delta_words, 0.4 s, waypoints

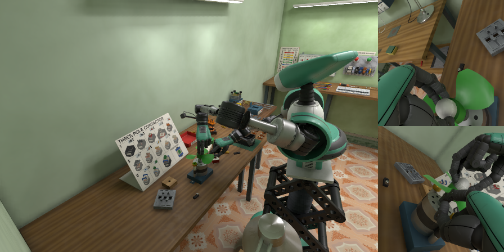R 126 679 955, -40 91 -12, -86 -42 -30, 0, tips 33 78 94, 28 109 122, 5 40 64, -10 37 58, -22 37 55. L 38 608 928, -1 100 1, -2 -1 100, 23, tips 15 -25 124, 23 -63 125, 6 -63 125, -10 -43 56, -22 -42 51. Base. Camera 1578, -2 44 90, 100 4 0

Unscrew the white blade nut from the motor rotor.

R away 1t500500500i500501500m500500500r500500500l500500500 L right 0 cw 12 open 1t500501500i500499500m500499500r500501500l500500500 B500500500
